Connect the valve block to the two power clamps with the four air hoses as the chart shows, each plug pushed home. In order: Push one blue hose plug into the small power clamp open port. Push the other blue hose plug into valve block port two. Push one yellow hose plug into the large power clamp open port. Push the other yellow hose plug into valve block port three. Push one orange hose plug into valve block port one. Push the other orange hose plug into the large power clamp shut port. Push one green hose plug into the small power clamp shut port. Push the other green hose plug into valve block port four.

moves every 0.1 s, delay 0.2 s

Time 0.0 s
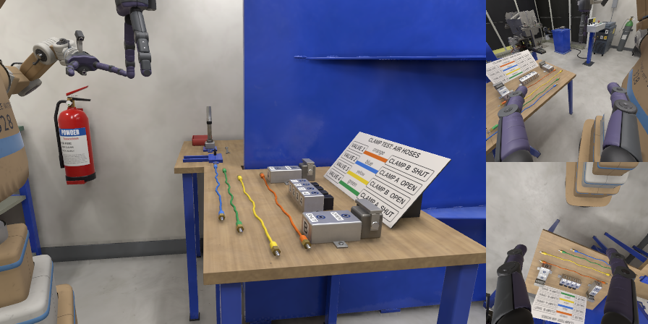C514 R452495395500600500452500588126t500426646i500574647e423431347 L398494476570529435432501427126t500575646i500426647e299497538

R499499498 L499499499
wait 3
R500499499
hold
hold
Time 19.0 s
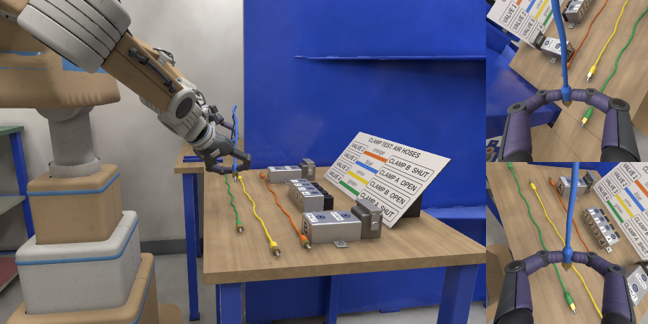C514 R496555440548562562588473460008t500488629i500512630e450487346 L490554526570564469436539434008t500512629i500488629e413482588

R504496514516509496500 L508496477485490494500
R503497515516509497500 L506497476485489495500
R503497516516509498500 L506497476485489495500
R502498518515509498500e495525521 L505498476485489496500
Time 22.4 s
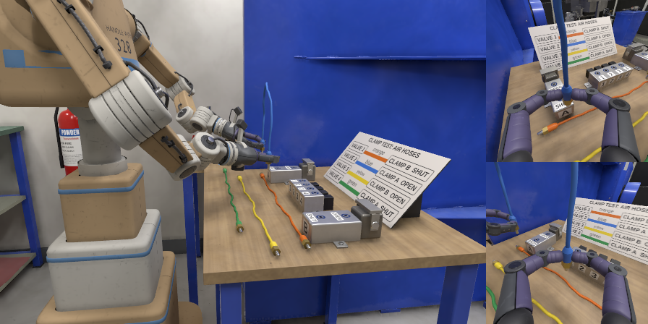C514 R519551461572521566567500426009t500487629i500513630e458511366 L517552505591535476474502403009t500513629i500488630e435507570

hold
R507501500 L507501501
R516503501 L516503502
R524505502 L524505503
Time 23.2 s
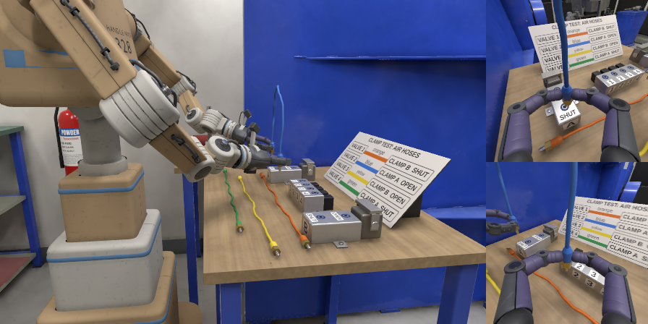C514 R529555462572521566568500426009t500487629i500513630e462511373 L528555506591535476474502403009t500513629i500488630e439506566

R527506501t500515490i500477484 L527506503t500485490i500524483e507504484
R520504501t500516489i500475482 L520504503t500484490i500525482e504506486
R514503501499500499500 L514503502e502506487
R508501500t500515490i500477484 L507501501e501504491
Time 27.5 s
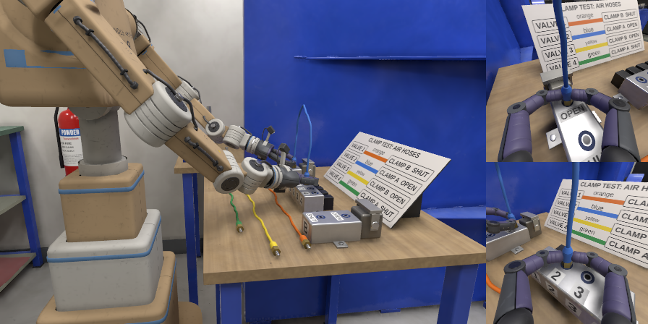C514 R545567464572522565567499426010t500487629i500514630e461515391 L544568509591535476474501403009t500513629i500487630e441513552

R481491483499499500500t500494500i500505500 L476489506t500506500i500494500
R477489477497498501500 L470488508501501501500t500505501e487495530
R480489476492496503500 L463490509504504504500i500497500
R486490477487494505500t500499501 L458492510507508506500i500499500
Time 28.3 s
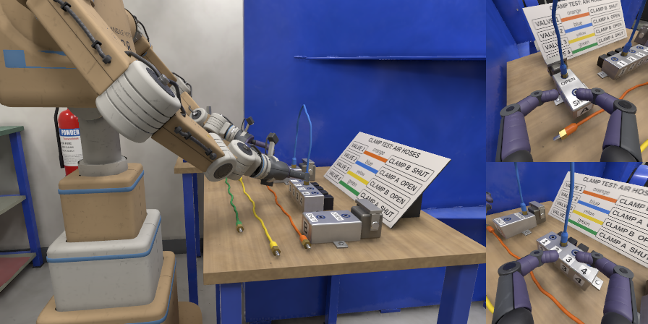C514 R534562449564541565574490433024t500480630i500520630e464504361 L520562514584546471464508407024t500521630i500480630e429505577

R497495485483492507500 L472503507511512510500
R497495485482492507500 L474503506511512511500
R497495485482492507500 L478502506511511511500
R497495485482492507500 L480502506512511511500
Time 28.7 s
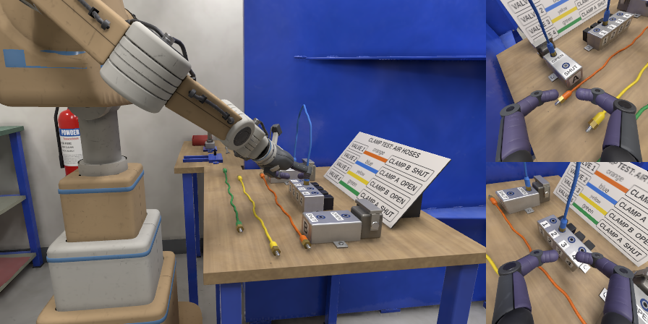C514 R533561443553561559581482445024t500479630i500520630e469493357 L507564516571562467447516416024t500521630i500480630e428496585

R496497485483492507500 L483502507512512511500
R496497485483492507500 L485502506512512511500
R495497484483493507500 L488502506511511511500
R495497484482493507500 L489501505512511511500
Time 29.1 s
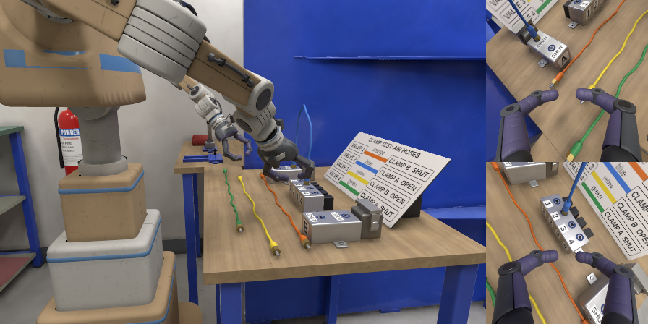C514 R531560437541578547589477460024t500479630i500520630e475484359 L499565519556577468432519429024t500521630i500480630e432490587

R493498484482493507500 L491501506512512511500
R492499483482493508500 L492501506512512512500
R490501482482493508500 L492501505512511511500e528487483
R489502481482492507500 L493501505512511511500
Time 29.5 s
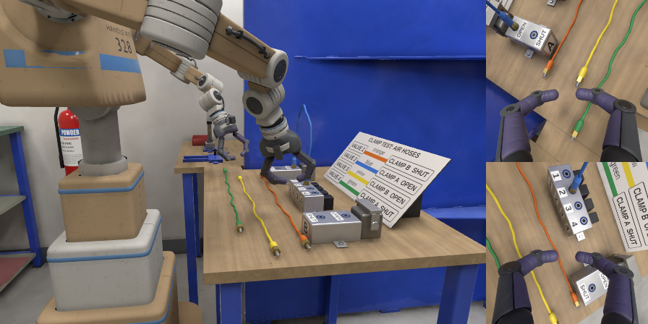C514 R528560429530591530594477475024t500479630i500520630e481478365 L494567521539588473419519445024t500521630i500480630e440485584

R486503480482492507500 L493501505512511511500
R484504480483493507500 L493501504512511511500
R482505478482493507500 L494501504512511511500
R481507477482493507500 L494501504512510510500
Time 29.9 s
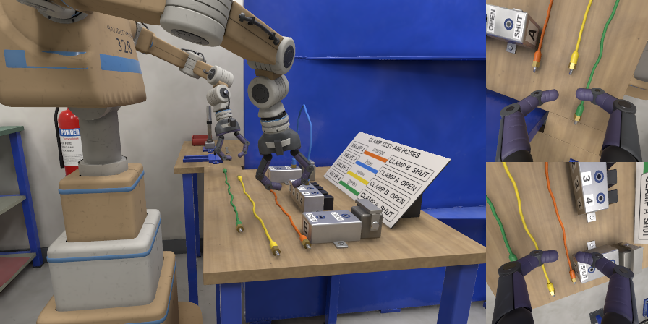C514 R524562420519598509598482491024t500479630i500520630e484474373 L491568523521596483409513461024t500521630i500480630e449481577

R479507476483493506500e506495521 L494500504511509509500
R478508476483493506500e505492520 L495500503509508508500
R479508477484493506500e505494522 L496500502508507507500
R481507480486494506500e504497521 L497500502506506505500e512494481
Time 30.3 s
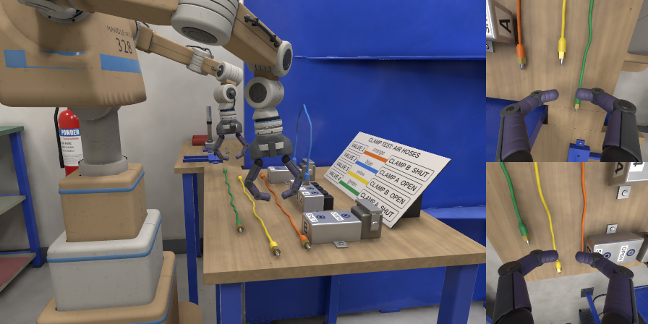C514 R516566410511599486599490505024t500479630i500520630e486472380 L488569525506600496403505476024t500521630i500480630e457479568

R484506483489496504500e503498518 L498499501504503503500
R487504487491497503500e502498516 L498499501
R491502492e501499510 L498499500
hold
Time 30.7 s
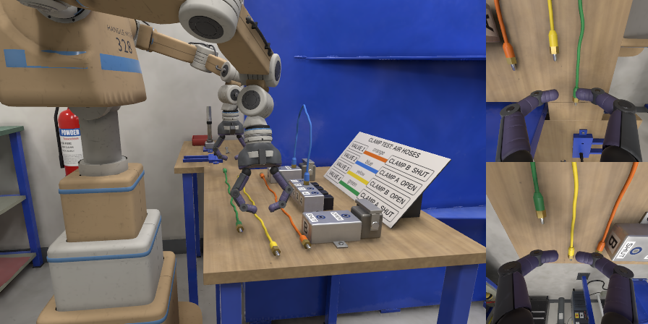C514 R509569401506595469599498514024t500479630i500520630e487470386 L487569526499600503401500483024t500521630i500480630e460477563

hold
hold
hold
hold
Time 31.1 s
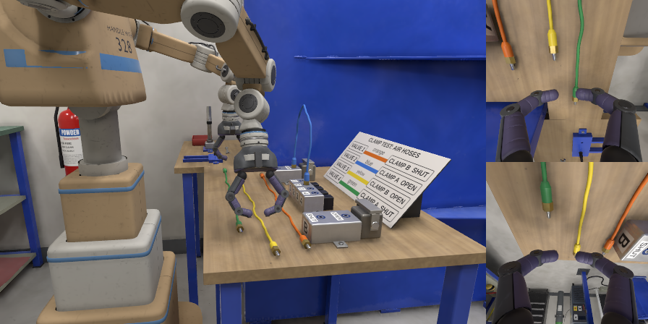C514 R508569400505594466599500515024t500479630i500520630e487470387 L487569526499600503401500483024t500521630i500480630e460477563

R499498500 B503496500
B508486500
B514476500
B516472500
B513479499
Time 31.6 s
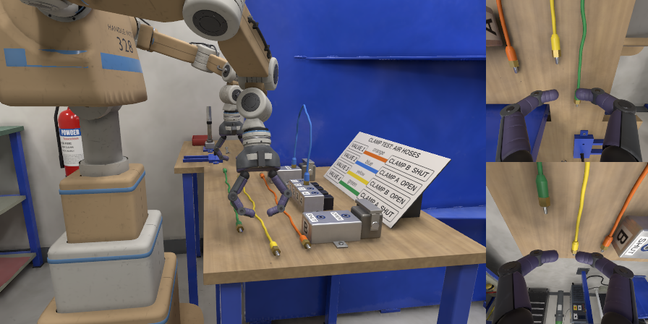C514 R511569396505594466599500515024t500479630i500520630e491470382 L491569522499600503401500483024t500521630i500480630e464477558

hold
hold
hold
hold
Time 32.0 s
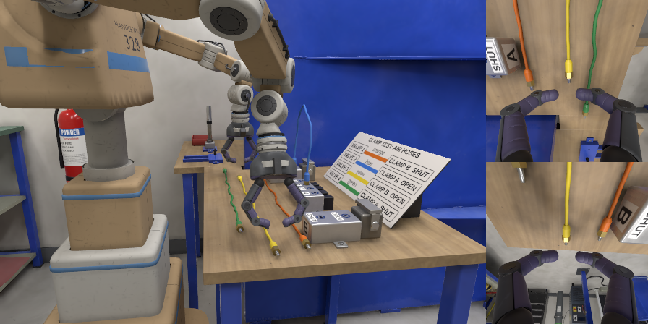C514 R515569390505594467599500515024t500479630i500520630e495470377 L495569516499600504401500483024t500521630i500480630e468477554

hold
hold
hold
hold
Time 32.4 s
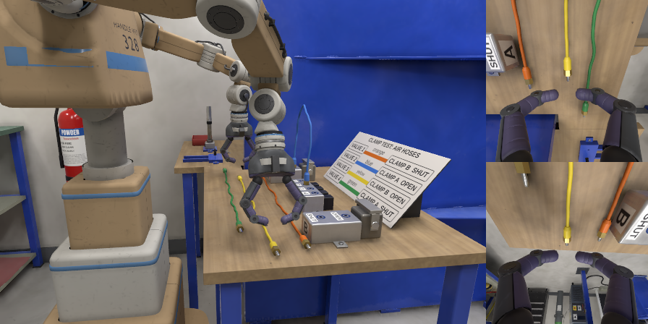C514 R515569390505594466599500515024t500479630i500520630e495470377 L495569516499600503401500483024t500521630i500480630e468477553

R499506500t500502500i500499500 L498506500t500494500i500505500
R499515499t500505498i500493497 L498515499
R499520498500499500500t500503499i500496499 L498520500
R499521499t500507497i500489495 L498521500t500499499i500503499
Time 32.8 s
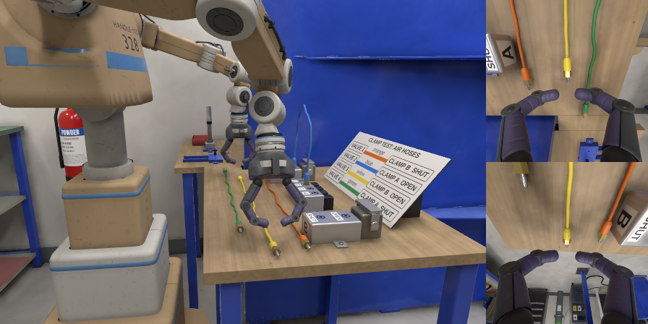C514 R515573390505594466599500515020t500481630i500518630e494472378 L495572516499600503401500483017t500516630i500483630e468479552

R499520500t500501500i500498500 L498520500t500495497i500510495
R499517500t500505498i500492497 L498517500t500500499i500503499
R499512499t500497502i500505503 L498512499t500496498i500509496
R498508500t500497502i500506503 L499508500t500502502i500495503
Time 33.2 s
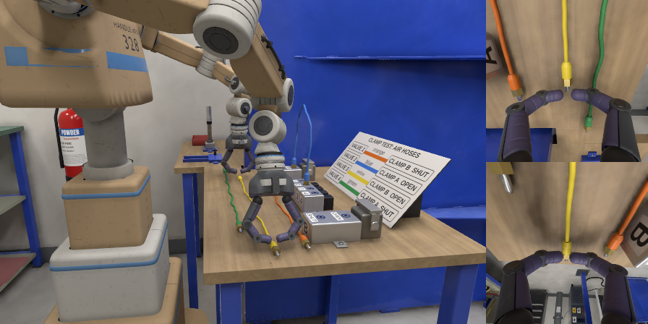C514 R515581390505594466599500515009t500486628i500511627e493479380 L494581516499600503401499483006t500513628i500490627e467484550

R498505500t500497502i500506504 L499504500t500502502i500495503
R499501499i500504502 Li500493504
Li500497501
Rt500498502 Li500498501
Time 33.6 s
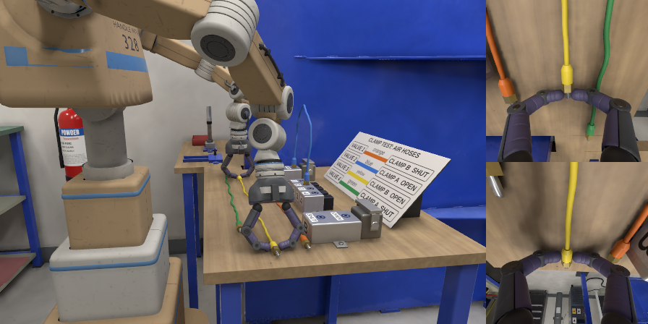C514 R515583390505594466599500516015t500484629i500515630e492480381 L494584516499600503401500483010t500514629i500487630e466486549

Rt500497502i500504502 Lt500502501i500498501
Rt500504502i500497502 Lt500495501i500504501
Rt500504501i500497501
Ri500496501
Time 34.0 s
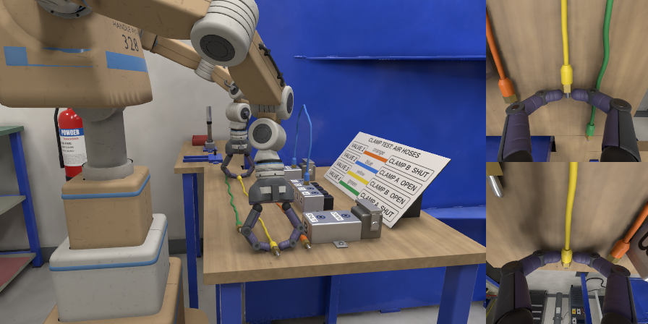C514 R515583390505594466599500516015t500484629i500515630e492480381 L494584516499600503401500483011t500514630i500487630e467486549

Rt500501499i500496498 Lt500499500
Rt500507495i500486492 Lt500495496i500510494
Rt500514491i500477485 Lt500489492i500519487
Rt500515490i500476483 Lt500485488i500525481
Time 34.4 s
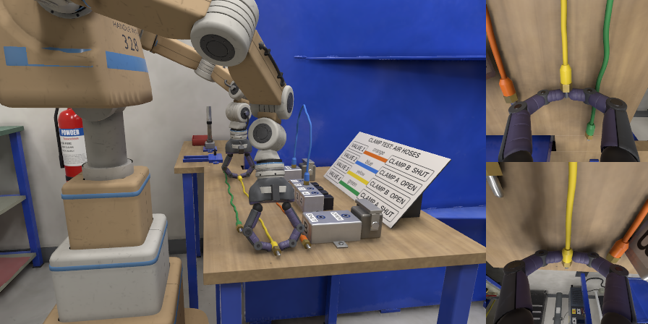C514 R515584390505594466599500516010t500487628i500513629e492480381 L494584516499600503401500483003t500510630i500490630e467485550

Rt500516491i500476484
Lt500485490
Rt500515491 Li500523483
Lt500485490
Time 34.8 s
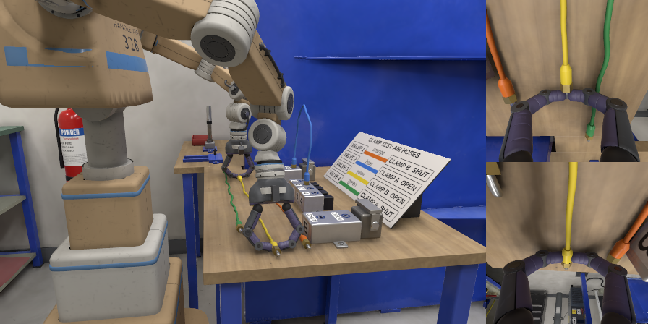C514 R515584390505594466599500516008t500488628i500513629e492480381 L494584516499600503401500483000t500508628i500492629e466486549

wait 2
R496497499502500498500 L496496498498500499500
R493494498505500496500 L492492497495500499500
R490490498509500493500t500514492i500477485 L488489497492499499500
R488486498511500491500t500510495i500482490e494493455 L484486496489499499500
R488484498513500489500t500507497i500487494 L481484494487499499500
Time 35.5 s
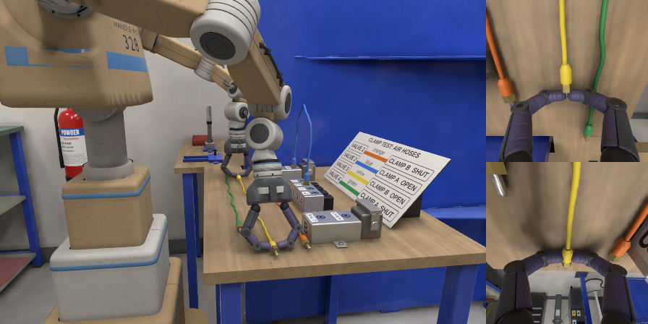C514 R514583390509595471599495516008t500488628i500512629e492478372 L493582515500600499401500483000t500508628i500492629e464485555

R488484497515500489500t500509495i500485491 L479483492486498498500
R490484497516500488500t500511493i500482489 L478484490486497498500
R493485497516500488500t500513492i500480487 L479484488485497498500
R498487498516499489500t500514490i500478484 L483484486485496498500
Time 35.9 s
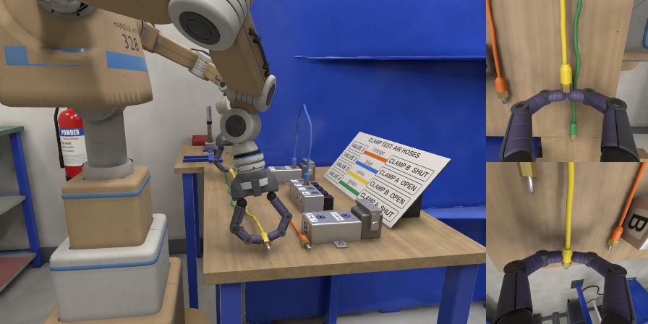C514 R510577389524597490597477513009t500487629i500512630e487475351 L485576512503598481402500480000t500508628i500492629e455484568

R503488499517499489500t500516489i500476482 L486485486485496497500e478498520
R508488499517500489500 L489485484484495497500
R513488499517500490500t500516489i500474482 L493486483484495497500
R520489501518500490500t500516490 L497486481484494496500
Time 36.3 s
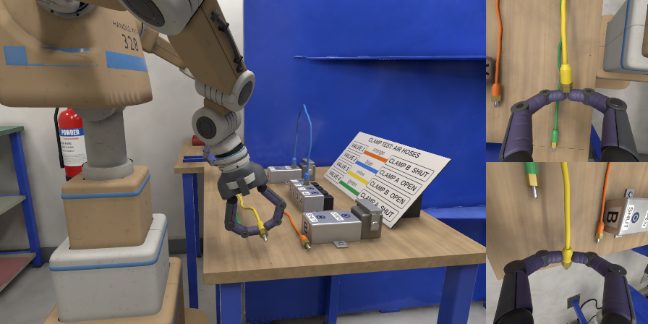C514 R510571389539591512592460506008t500488629i500512629e474474333 L479570506509592462403499475000t500508628i500492629e445484576

R525490502518501490500 L501487479484493496500
R528490503518501491500 L506488478484493495500
R531491504519501491500 L509489477484493494500
R534492506519501492500e501508503 L512489476484492494500
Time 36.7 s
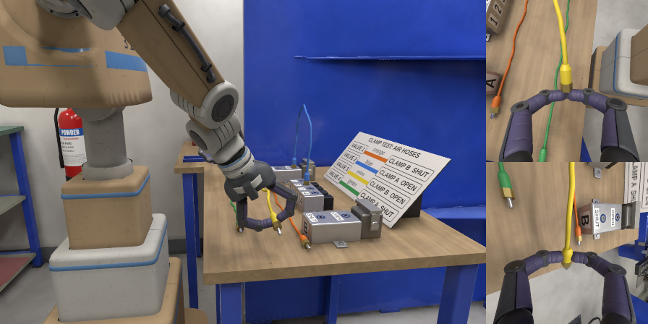C514 R519567390550580532586449493008t500488629i500512630e466475326 L479564497518580444406498466000t500508628i500492629e437486580

R536492507519502493500e506511508 L514489475484492494500
R537492508520503494500e508515512 L517490474484492493500
R535494509520504495500 L519491473484492492500
R532495510519505497500 L519493472485492491500
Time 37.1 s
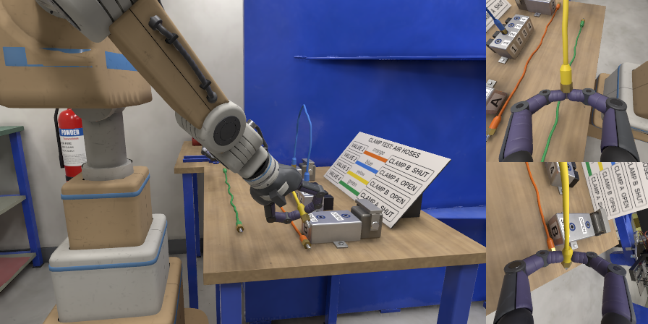C514 R534564393559564550580445476008t500488629i500512630e467480328 L485559486531564430410497457000t500508628i500492629e434493578

R530496511518506498500 L520493471485492490500
R528495511518508500500 L521494471484492490500e500527476
R525495511518509501500 L521495471484493490500
R520496511517510502500 L520496472485493489500
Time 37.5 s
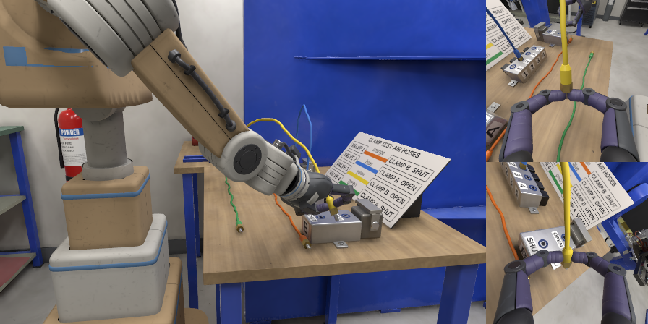C514 R548561398565547560576452456008t500488629i500512630e470488335 L494556474546543423415498448000t500508628i500492629e434503570

R515497512516510503500 L519497474486494489500
R511497512515511504500 L518497475486495489500
R507497512515512504500t500515491i500476484 L518498476486495489500
R503497512514513505500t500512493i500481488 L516499478487496489500
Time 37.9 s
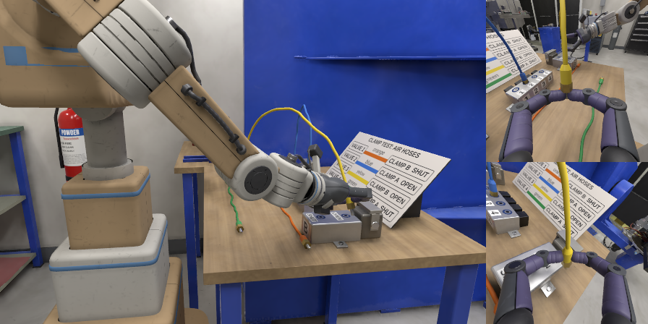C514 R557560402571535561570469436008t500488629i500512630e470496342 L504554463558519421419499441000t500508628i500492629e434514557

R499497511512514506500t500508496i500486492e499508507 L514499481488497490500
R496497510510512506500t500507496i500487493 L511499485490498491500
R496497510508510505500 L508499488491499493500
R496498508506508504500 L506500491493499494500
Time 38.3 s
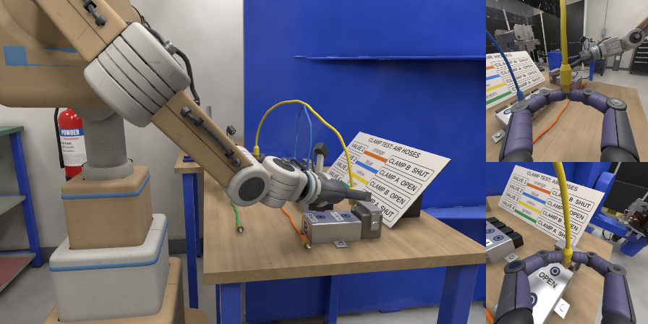C514 R558559407579531553558489420009t500487629i500512630e469500345 L511554455562495422422499438000t500508628i500492629e434522540

R496498505504506503500 L504499495495499496500
R497498503502504502500 L501499497
hold
hold
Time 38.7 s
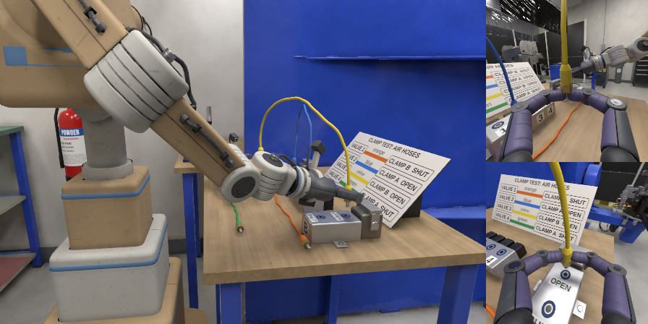C514 R557559409582531547550499413009t500487629i500512630e468502345 L514553451562483424422500437000t500508628i500492629e435524530

hold
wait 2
L500499502
hold
L499498501
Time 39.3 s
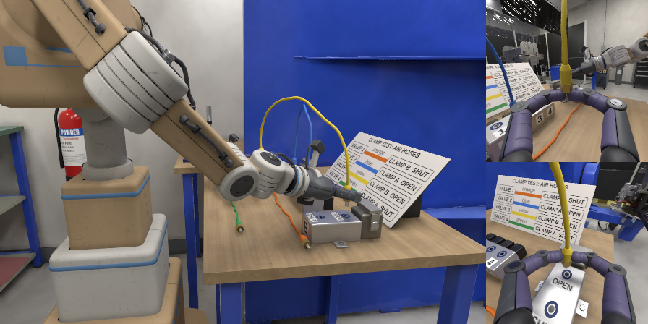C514 R557559409583532546549499413009t500487629i500512630e468502345 L514554451563484424423500437000t500508628i500492629e435524530

hold
hold
R499502500500500501500
R499506499500500502500
R499508499500500502500
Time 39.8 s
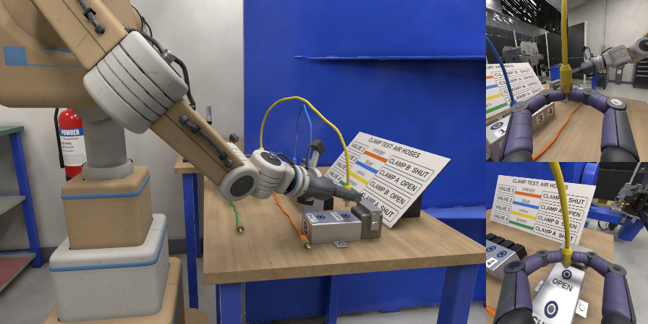C514 R557560409583532546549499413009t500487629i500512630e468502345 L514554451563484424423500437000t500508628i500492629e435524530

R499509500e497508506
R499508501e496508506
R498506501e498506506
R498505501e499505505
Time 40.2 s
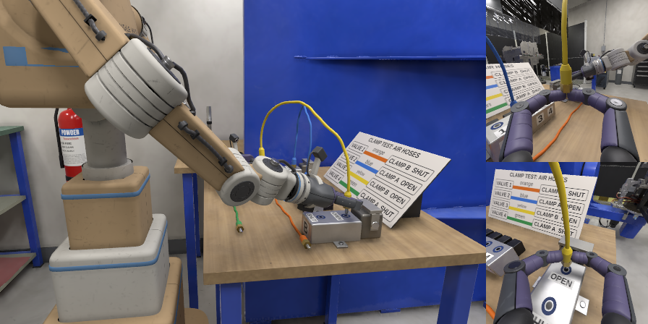C514 R557564408582533547549500413009t500487629i500512630e467504347 L514554451563484424423500437000t500508628i500492629e435524530

R499505501e498506506
R499507501t500509495i500486492e497507507
R498509500499500501500t500511494i500483490e497507507
R498511500t500512493i500481488
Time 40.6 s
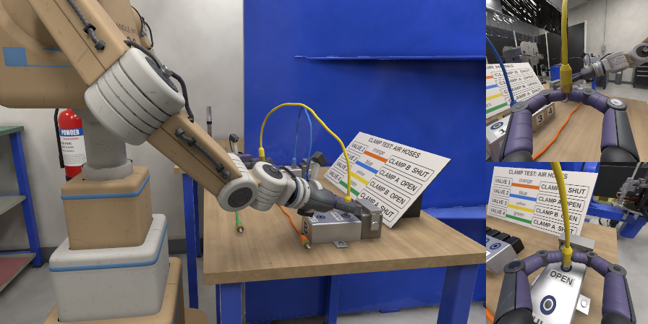C514 R557566409582533547549500413009t500487629i500512630e466506349 L514554451563483424423500437000t500508628i500492629e435524530

R497512500t500514492i500479486
R497514500t500515491i500477484
R496515500t500517489i500475482
R497513500
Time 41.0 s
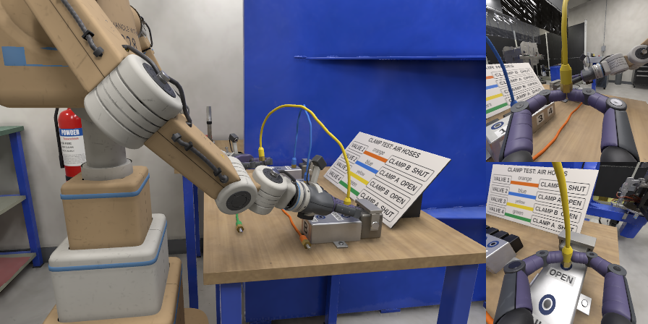C514 R557568409582533546549500413008t500488628i500512629e466508351 L514554452563483424423500437000t500508628i500492629e435524530

R496514499t500516490
R496514499i500475483
R496513499
R496509499
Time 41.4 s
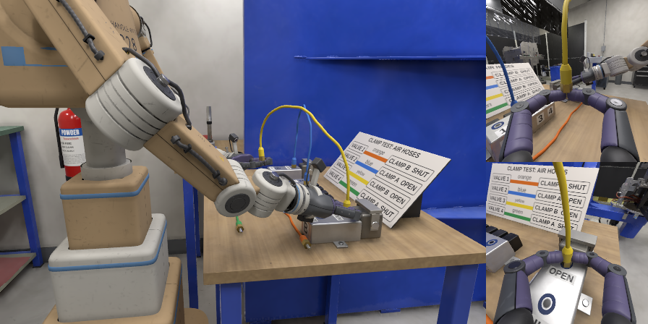C514 R557568409583532546549500413008t500488628i500512629e466509352 L514553452563483424423500437000t500508628i500492629e435524530

R497504500
R497500500
R498497500
R498496500 L498498500500500499500
L498498501
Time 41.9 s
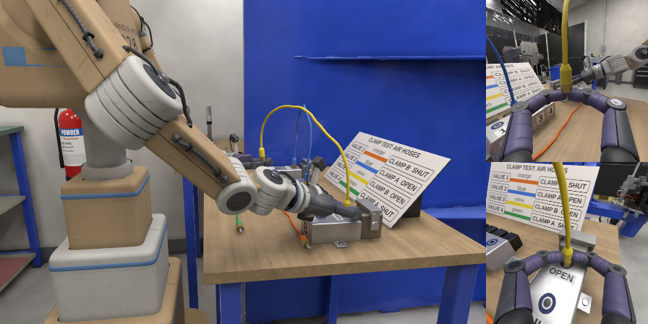C514 R557568409582534546549500413008t500488628i500512629e466508350 L514554451563484424423500437000t500508628i500492629e435524530

Rt500514492i500478486
Rt500513492i500479486
Rt500515491i500476484
R499497501t500517489i500474481
Rt500513492i500480487
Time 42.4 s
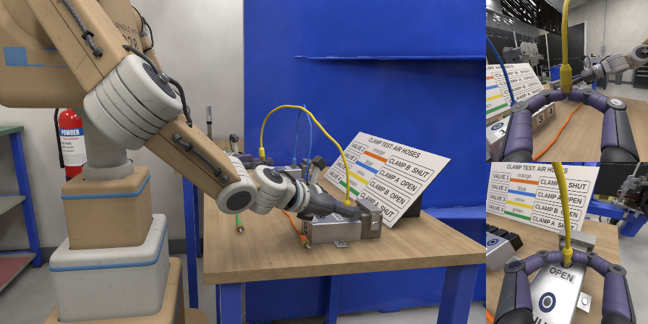C514 R557568408582534546549500413008t500488629i500512630e465508349 L514554451562483424423500437000t500508628i500492629e435524530

R499498501t500504497i500492496
R498498500t500499500i500501500
R493496498t500497500i500503500
R487492495t500495500i500504500
R480489490t500493500i500506499
R474486489500499500500i500505500
R467484497500497499500t500498501e488488476
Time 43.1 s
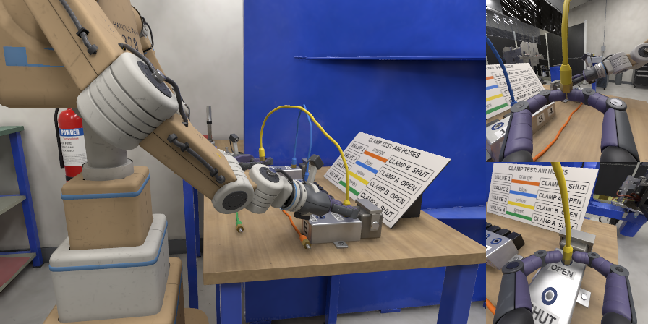C514 R553566407582534546549500413016t500483629i500516630e463506344 L514554452562483424423500437000t500508628i500492629e435524530

R462483507499493498500
R460483520499490498500
R460484530498488497500
R460484537498486496500
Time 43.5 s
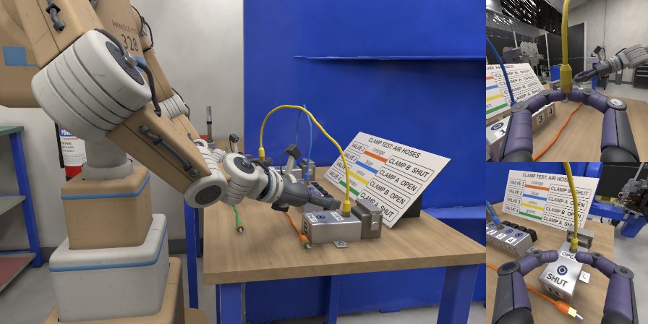C514 R540560406579534551554498416024t500480630i500520630e458501335 L514554452562483424423500437000t500508628i500492629e435524530

R462485538498485496500
R465484539498485497500e505497501
R467483543498484497500
R472483545498484497500
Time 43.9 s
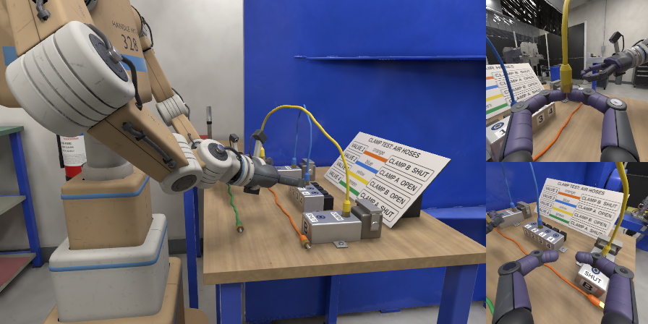C514 R523554421570532564569493428024t500480630i500520630e457500333 L514554452562483424423500437000t500508628i500492629e435524530

R475483547498484496500
R482486545498485497500
R488490542498488498500e520502519
R498496536499492498500
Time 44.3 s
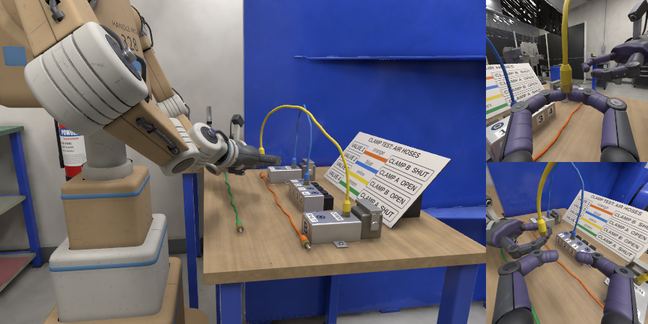C514 R511547440556531577583487445024t500480630i500520630e461501338 L514554452562483424423500437000t500508628i500492629e435524530

R505502528500496499500
R508503521
R506503514
R503501507
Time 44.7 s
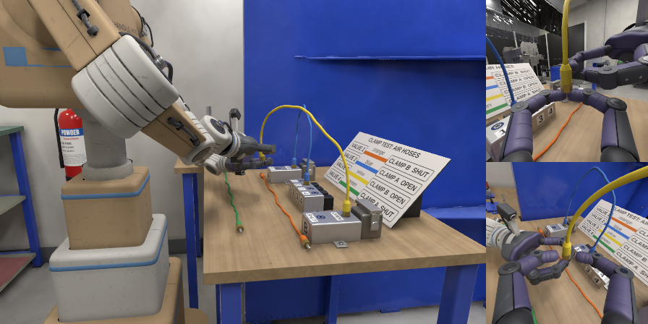C514 R511547454548531582587485454024t500480630i500520630e467504346 L514554452562483424423500437000t500508628i500492629e435524530

hold
R499499500
hold
hold
hold
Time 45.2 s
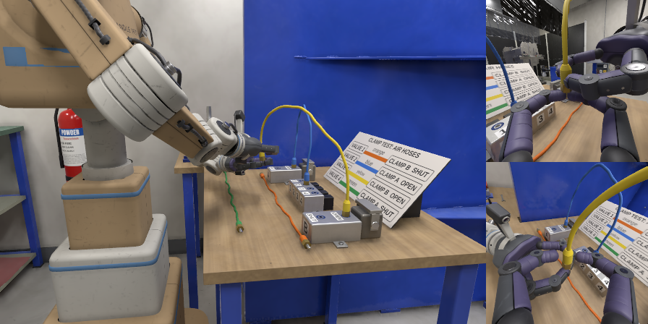C514 R512548457548531582588485454024t500480630i500520630e468505348 L514554452562483424423500437000t500508628i500492629e435524530

hold
R499500500
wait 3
R499498500499500500500t500506500i500496501
R500499500
